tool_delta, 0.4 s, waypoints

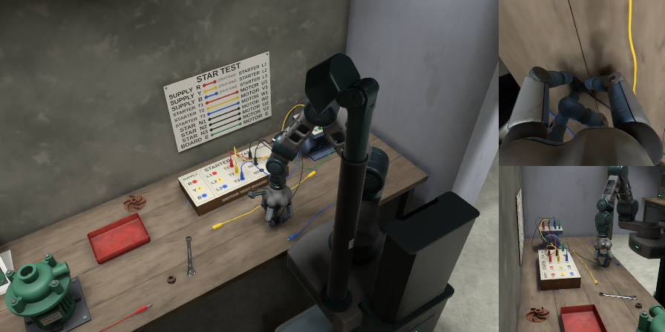R 24 1222 1060, -4 100 -7, 52 7 85, 0, tips 0 -35 158, 20 0 157, 0 -24 98, -20 0 157. Base. Camera 2006, -4 67 74, 100 7 0

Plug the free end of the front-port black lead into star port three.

R501500508500500500500t500501499i500500500m500500500r500500499 B500500500
